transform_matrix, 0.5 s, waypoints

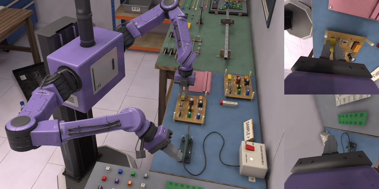R 594 -247 953, 74 21 -64, -62 -17 -77, 0. L 422 224 843, 0 0 -100, 96 27 0, 16. Base. Camera 835 -920 1748, -39 70 -60, 87 49 -1
right matrix: 0.269 -0.620 0.737 0.594 -0.963 -0.172 0.207 -0.247 -0.002 -0.765 -0.644 0.953; gripper: 0.000
left matrix: -0.270 0.963 0.001 0.422 0.963 0.270 -0.002 0.224 -0.002 0.000 -1.000 0.843; gripper: 0.016
base: 0.000 0.000 0.000

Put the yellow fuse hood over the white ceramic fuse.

right matrix: 0.267 -0.621 0.737 0.594 -0.964 -0.171 0.206 -0.246 -0.002 -0.765 -0.644 0.953
left matrix: -0.270 0.963 0.000 0.422 0.963 0.270 -0.001 0.224 -0.001 0.000 -1.000 0.824; gripper: 0.000
